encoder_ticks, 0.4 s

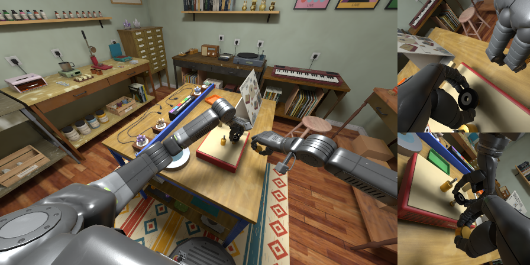R joints 75 47 -84 108 58 -38 11, 502 -87 127, 32 9 -94, 53 81 26, 18, tips 14 31 124, 23 60 124, 5 67 125, -10 43 56, -22 41 51. L joints 56 11 -44 81 37 -79 14, 568 20 110, 1 -1 -100, -87 50 -1, 37, tips 15 -21 124, 24 -73 125, 6 -73 125, -10 -42 56, -22 -42 51. Torso joints 329. Base. Camera 58 27 578, 69 25 -68, 34 -94 0
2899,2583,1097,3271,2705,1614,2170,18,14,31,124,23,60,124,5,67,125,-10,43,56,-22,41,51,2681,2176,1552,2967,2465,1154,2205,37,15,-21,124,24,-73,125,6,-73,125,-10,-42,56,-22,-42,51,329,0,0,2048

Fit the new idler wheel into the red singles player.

2899,2583,1097,3272,2705,1614,2170,3,13,41,121,23,58,123,5,58,122,-10,44,55,-21,41,51,2675,2175,1550,2960,2462,1164,2202,23,15,-33,122,23,-66,124,6,-66,124,-11,-42,56,-21,-41,51,329,0,0,2048
